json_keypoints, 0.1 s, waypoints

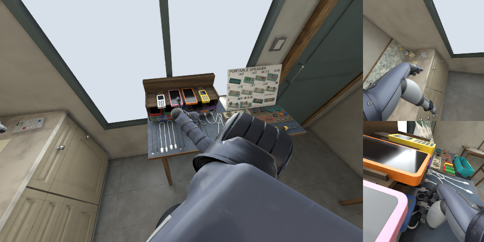R 400 -578 15, 28 -33 -90, -71 -71 4, 4, tips 19 33 106, 18 60 108, 6 45 62, -10 43 56, -22 42 51. L 607 60 454, 0 0 -100, -100 0 0, 96, tips 15 12 123, 21 -106 124, 4 -106 125, -13 -107 122, -28 -104 102. Base. Head -53 50. Camera 97 -61 691, 39 -51 -76, -79 -61 0
{"right": {"points": [366.7, -538.9, 122.9, 408.7, -569.9, 14.2, 391.6, -587.0, 15.1], "thumb": [19.2, 33.3, 105.8], "index": [18.1, 60.3, 107.8], "middle": [6.3, 44.7, 62.5], "ring": [-10.4, 43.1, 56.3], "little": [-22.0, 41.9, 50.8]}, "left": {"points": [607.3, 60.1, 574.4, 549.3, 60.1, 454.4, 665.3, 60.1, 454.4], "thumb": [15.1, 12.0, 123.1], "index": [21.1, -105.6, 124.2], "middle": [4.0, -106.2, 125.3], "ring": [-12.6, -106.9, 121.5], "little": [-28.1, -104.4, 102.2]}, "base": [0.0, 0.0, 0.000], "head": [-0.917, 0.868]}

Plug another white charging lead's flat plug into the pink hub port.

{"right": {"points": [374.6, -546.7, 122.5, 414.9, -579.2, 13.8, 400.8, -593.3, 14.6], "thumb": [19.2, 37.7, 103.9], "index": [19.3, 54.5, 104.8], "middle": [6.3, 43.9, 63.0], "ring": [-10.6, 42.6, 56.1], "little": [-21.3, 41.0, 51.3]}, "left": {"points": [607.8, 60.0, 574.1, 549.7, 60.0, 454.2, 665.7, 60.0, 454.1]}, "base": [0.3, 0.0, 0.000], "head": [-0.911, 0.867]}
